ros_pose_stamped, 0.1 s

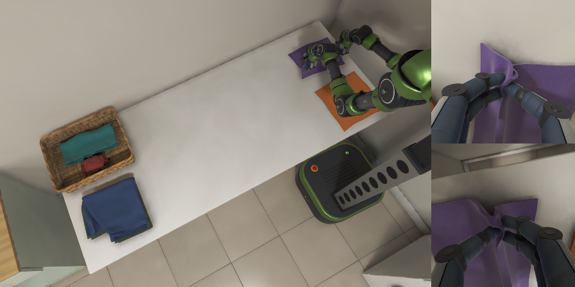R 610 -129 58, 1 0 -100, -100 3 -1, 0, tips 0 -12 145, 12 6 146, -12 4 146. L 609 85 58, 1 0 -100, 100 4 1, 0, tips 0 9 144, 12 -5 145, -12 -6 146. Base. Camera -144 961 1560, 34 -12 -93, -42 -91 -3
right_pose: {position: {x: 0.6096, y: -0.1289, z: 0.0583}, orientation: {x: -0.695, y: 0.719, z: -0.003, w: 0.005}}
right_gripper: {position: 0.0000}
right_thumb: {thumb_x: 0.0000, thumb_y: -0.0116, thumb_z: 0.1447}
right_index: {index_x: 0.0115, index_y: 0.0058, index_z: 0.1461}
right_middle: {middle_x: -0.0115, middle_y: 0.0043, middle_z: 0.1464}
left_pose: {position: {x: 0.6090, y: 0.0855, z: 0.0585}, orientation: {x: 0.694, y: 0.720, z: 0.003, w: 0.005}}
left_gripper: {position: 0.0000}
left_thumb: {thumb_x: 0.0000, thumb_y: 0.0093, thumb_z: 0.1437}
left_index: {index_x: 0.0115, index_y: -0.0055, index_z: 0.1445}
left_middle: {middle_x: -0.0115, middle_y: -0.0064, middle_z: 0.1455}
base: {forward: 0.0000, left: 0.0000, turn_left: 0.000}

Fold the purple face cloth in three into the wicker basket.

right_pose: {position: {x: 0.6134, y: -0.1288, z: 0.0953}, orientation: {x: -0.695, y: 0.719, z: -0.020, w: 0.020}}
right_thumb: {thumb_x: 0.0000, thumb_y: 0.0183, thumb_z: 0.1267}
right_index: {index_x: 0.0115, index_y: -0.0186, index_z: 0.1320}
right_middle: {middle_x: -0.0115, middle_y: -0.0200, middle_z: 0.1316}
left_pose: {position: {x: 0.6126, y: 0.0856, z: 0.0945}, orientation: {x: 0.694, y: 0.719, z: 0.019, w: 0.022}}
left_thumb: {thumb_x: 0.0000, thumb_y: -0.0184, thumb_z: 0.1266}
left_index: {index_x: 0.0115, index_y: 0.0137, index_z: 0.1341}
left_middle: {middle_x: -0.0115, middle_y: 0.0169, middle_z: 0.1329}
